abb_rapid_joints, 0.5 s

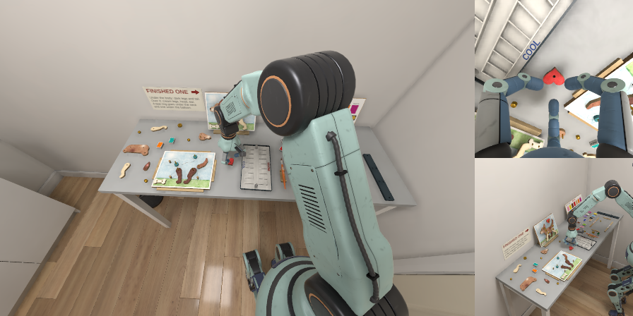R joints -15 32 95 -4 44 -69, 489 136 49, 0 0 -100, 7 100 0, 37, tips 0 -26 133, 23 13 133, -23 13 133. Torso joints 228. Base. Camera 46 195 665, 57 -12 -81, -21 -98 0
MoveAbsJ [-14.9,32.2,95.1,-3.6,43.5,-68.9], vmax, fine, tool0;
g_MoveTo 37.2;
Set_thumb [0.0,-26.2,132.7];
Set_index [23.4,13.1,133.1];
Set_middle [-23.3,13.2,132.8];
Set_torso [227.9];
Set_base [0.0,0.0,0.0];

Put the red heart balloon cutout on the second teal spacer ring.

MoveAbsJ [-14.9,35.3,94.9,-3.9,40.6,-68.0], vmax, fine, tool0;
g_MoveTo 37.0;
Set_thumb [0.0,-26.2,132.8];
Set_index [23.5,13.2,133.0];
Set_middle [-23.3,13.4,132.8];
